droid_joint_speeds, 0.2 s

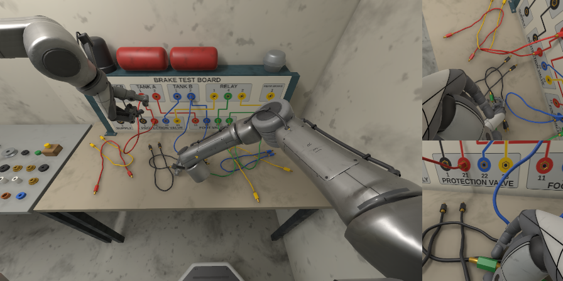R joints 80 10 -110 78 -164 42 -26, 594 171 7, 4 58 -81, 100 -6 0, 12, tips 16 31 122, 18 71 124, 7 47 80, -11 43 71. L joints 100 84 -91 118 -82 60 -17, 555 203 401, 43 -71 -56, 0 -62 78, 10, tips 17 -32 122, 18 -70 124, 7 -47 80, -11 -43 71. Torso joints 826. Base. Head -1 47. Camera 136 2 704, 68 -1 -73, -1 -100 0

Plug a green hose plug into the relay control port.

[-0.01, -0.01, 0.00, -0.01, 0.00, 0.00, 0.00, 0.89, 0.000, 0.000, 0.000, 0.000, 0.000, 0.000, 0.000, 0.000, 0.000, 0.000, 0.000, 0.000, 0.00, 0.00, 0.00, 0.00, 0.00, 0.00, 0.00, 0.90, 0.000, 0.000, 0.000, 0.000, 0.000, 0.000, 0.000, 0.000, 0.000, 0.000, 0.000, 0.000, 0.000, 0.000, 0.000, 0.00, 0.00, 0.00]
